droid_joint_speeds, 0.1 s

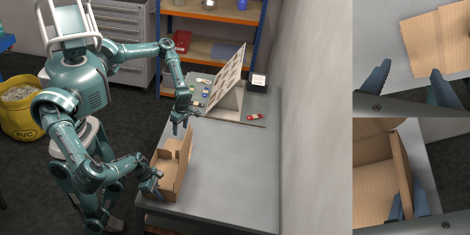R joints 84 45 -125 118 28 -61 102, 445 -198 25, 53 -3 -85, -3 -100 1, 9. L joints 86 42 -105 103 84 -74 35, 438 171 84, -1 -1 -100, -46 -89 1, 64. Torso joints 484. Base. Camera 673 -1051 1174, -16 76 -63, 97 23 3

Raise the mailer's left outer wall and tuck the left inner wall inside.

[0.06, 0.18, 0.03, 0.10, -0.02, 0.17, -0.02, 1.00, 0.08, 0.25, -0.27, 0.00, -0.04, 0.22, 0.84, 0.42, -0.017, 0.000, 0.000, 0.00]
